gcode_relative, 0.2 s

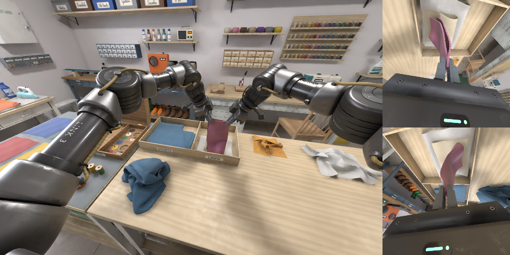R 721 -38 1095, 26 41 -88, -96 -1 -28, 6. L 721 55 1096, 26 -41 -88, 96 -1 28, 6. Base. Camera 137 21 1450, 80 19 -57, 23 -97 0

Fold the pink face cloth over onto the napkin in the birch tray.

T1 G91 G1 X11.6 Y0.3 Z-7.1 A-0.1 B-3.1 C0.0 S7.4
T2 G91 G1 X11.1 Y0.3 Z-8.1 A-0.1 B-3.1 C-0.1 S7.4
